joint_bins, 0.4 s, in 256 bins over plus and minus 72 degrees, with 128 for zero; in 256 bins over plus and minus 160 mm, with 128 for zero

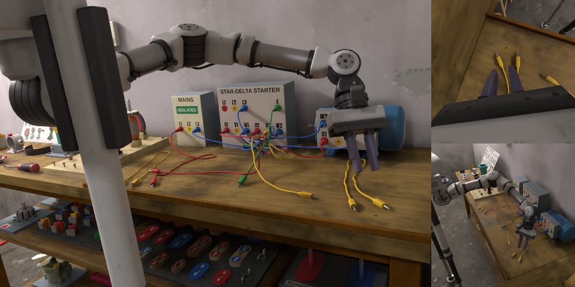R joints 20 101 108 80 45 66 -101, 456 -535 74, -48 -14 -87, -28 96 0, 24. Torso joints 572. Base. Camera -287 -426 343, 93 26 -26, 24 -97 -11

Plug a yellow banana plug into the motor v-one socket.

129 131 133 138 131 109 104 55 128 128 128 128
